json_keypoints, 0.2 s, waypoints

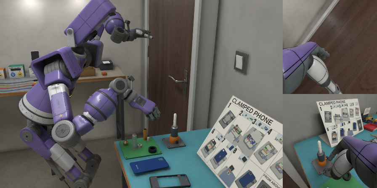R 514 -189 146, 27 47 -84, 87 -50 0, 14, tips 15 26 124, 15 68 125, 6 44 74, -10 40 66. L 443 297 447, 94 27 -22, 25 -96 -10, 96, tips 15 12 123, 21 -106 124, 4 -106 125, -13 -107 122. Base. Camera 612 -1295 664, -13 93 -35, 99 14 0
{"right": {"points": [480.7, -245.8, 246.2, 498.8, -180.7, 145.5, 528.5, -197.8, 145.7], "thumb": [15.3, 26.4, 124.1], "index": [15.5, 67.7, 125.3], "middle": [6.4, 43.6, 74.4], "ring": [-10.0, 40.3, 65.8]}, "left": {"points": [330.2, 265.2, 473.2, 457.3, 241.3, 441.1, 428.4, 353.0, 453.0], "thumb": [15.0, 12.0, 123.1], "index": [21.1, -105.6, 124.2], "middle": [4.0, -106.2, 125.3], "ring": [-12.6, -106.9, 121.5]}, "base": [0.0, 0.0, 0.000]}

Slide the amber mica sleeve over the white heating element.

{"right": {"points": [438.9, -253.1, 223.1, 457.1, -186.0, 123.7, 487.5, -203.1, 123.9], "thumb": [15.6, 25.9, 124.6], "index": [15.4, 68.8, 125.9], "middle": [6.4, 43.6, 74.5], "ring": [-10.0, 40.3, 65.6]}, "left": {"points": [330.0, 265.1, 473.1, 457.2, 241.4, 441.0, 428.2, 353.0, 452.8]}}
